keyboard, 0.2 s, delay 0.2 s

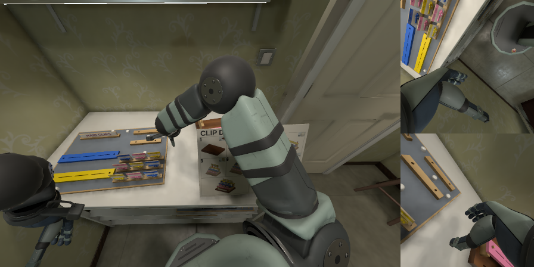R -133 497 427, -1 100 1, -14 -1 99, 60, tips 12 3 104, 18 76 105, 4 76 105, -11 76 103. L -318 379 2, -10 55 -83, 28 -79 -55, 81, tips 13 10 103, 18 -89 104, 3 -90 105, -11 -90 102. Base. Head -26 47. Camera 607, 0 73 68, 100 0 0

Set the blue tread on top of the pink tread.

R> a1 L> a1 B 19 41 0.0
